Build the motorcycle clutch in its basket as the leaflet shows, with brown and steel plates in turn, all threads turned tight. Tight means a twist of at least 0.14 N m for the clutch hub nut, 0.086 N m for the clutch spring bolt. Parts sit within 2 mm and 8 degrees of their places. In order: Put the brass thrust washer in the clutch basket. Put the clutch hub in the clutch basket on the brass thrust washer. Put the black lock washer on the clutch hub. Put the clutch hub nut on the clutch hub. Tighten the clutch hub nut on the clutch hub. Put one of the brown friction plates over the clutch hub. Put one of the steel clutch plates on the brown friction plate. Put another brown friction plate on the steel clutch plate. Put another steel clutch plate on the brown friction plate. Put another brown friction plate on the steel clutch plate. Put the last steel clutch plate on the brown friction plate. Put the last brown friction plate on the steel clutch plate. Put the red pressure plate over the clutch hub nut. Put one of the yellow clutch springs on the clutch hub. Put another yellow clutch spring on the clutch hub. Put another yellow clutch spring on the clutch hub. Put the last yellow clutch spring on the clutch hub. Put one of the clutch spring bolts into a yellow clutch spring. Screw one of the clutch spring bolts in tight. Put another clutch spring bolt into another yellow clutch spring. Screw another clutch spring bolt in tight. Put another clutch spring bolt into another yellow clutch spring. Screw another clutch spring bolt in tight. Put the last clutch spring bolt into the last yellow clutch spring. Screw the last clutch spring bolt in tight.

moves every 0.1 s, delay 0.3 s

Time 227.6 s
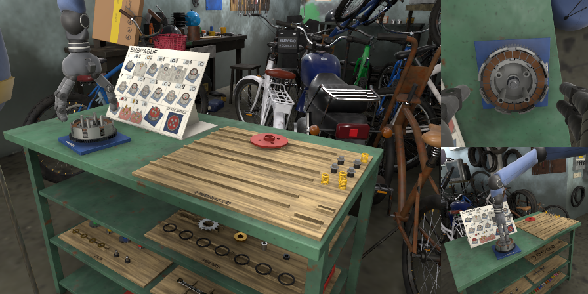C522 R395573512500600499422500437139t500418677i515580678m485580678e480444462

R551499478500497500500t500502500e548494483
R557500478499497500500t500501500i500501500m500501500e550491480
R561500480499497500500t500503501i500497501m500496501e550493477
R563500483t500501500i500499500m500499500e551497474
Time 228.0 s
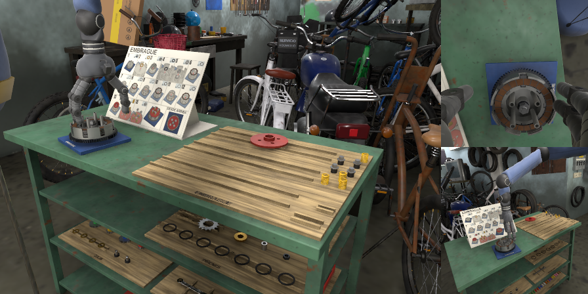C522 R410573505499600500423500436128t500424677i515574678m485574678e494443458

R563500486499498500500t500504500i500496500m500496500e548496473
R564501490499497500500t500509501i500493501m500493501
R564501493500497499500t500499499i500501499m500501499
R563501496500497499500t500496499
